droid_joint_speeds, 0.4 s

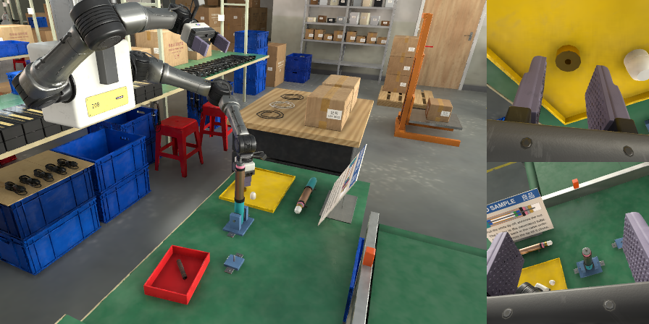R joints 123 9 -90 103 59 -101 -82, 518 37 1361, 89 -17 -42, -19 -98 0, 94. L joints 68 37 -99 81 75 -65 -83, 549 239 791, 0 0 -100, 75 -66 0, 39. Torso joints 372. Base. Camera 1030 -935 1496, -34 83 -44, 92 40 3

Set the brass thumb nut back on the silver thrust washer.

[0.00, 0.00, 0.00, 0.00, 0.00, 0.00, 0.00, 0.00, -0.11, -0.08, -0.02, -0.19, -0.02, 0.11, -0.07, 0.85, 0.001, 0.000, 0.000, 0.000]
